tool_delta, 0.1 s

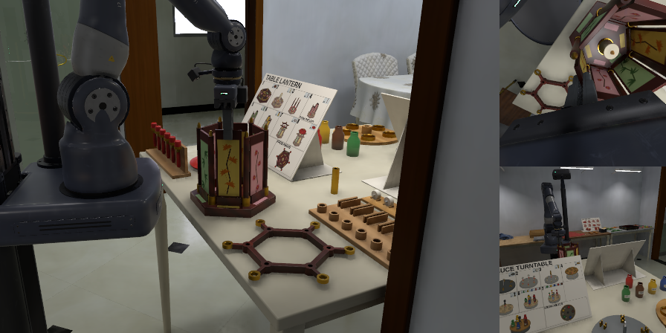R -48 276 1025, 1 100 1, 9 -1 100, 5. Base. Camera 483, 0 33 94, 100 -1 0

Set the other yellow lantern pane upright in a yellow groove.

R500500503500500500495 B500500500
